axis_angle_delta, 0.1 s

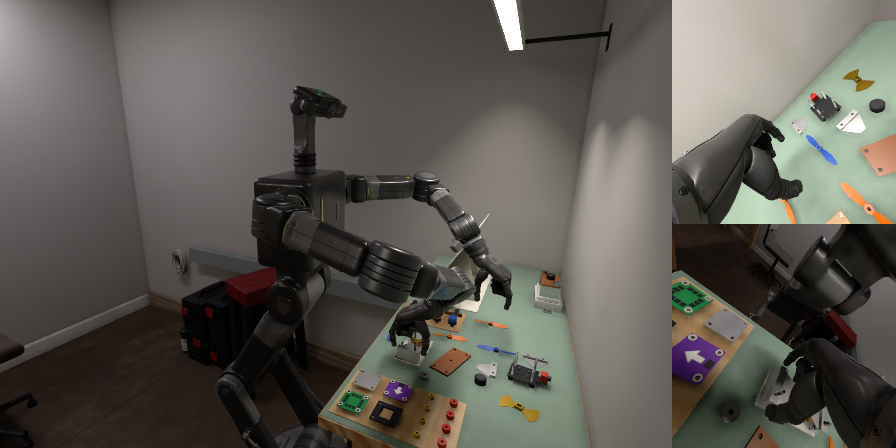R 324 -81 902, 0 0 -100, -99 17 0, 44, tips 15 6 124, 15 87 125, 6 44 70, -10 41 61, -22 41 55. L 530 103 983, 0 0 -100, -94 34 0, 44, tips 15 -6 124, 15 -87 126, 6 -44 74, -10 -40 66, -21 -39 59. Base. Camera 437 -945 1463, -34 91 -25, 94 35 0

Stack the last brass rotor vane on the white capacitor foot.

right position: 0.0 0.0 0.2; gripper: 4.4; thumb: 0.0 0.1 0.0; index: 0.0 0.0 0.0; middle: 0.0 0.0 0.4; ring: 0.0 0.0 0.2; little: 0.1 -0.2 0.3
left position: 0.0 0.0 0.0; rotation: 1.00 0.01 0.01 0.1; gripper: 4.3; thumb: 0.0 0.0 0.0; index: 0.0 0.0 0.0; middle: 0.0 0.0 0.0; ring: 0.0 0.0 0.0; little: 0.1 -0.1 0.0
base: 0.0 0.0 0.0
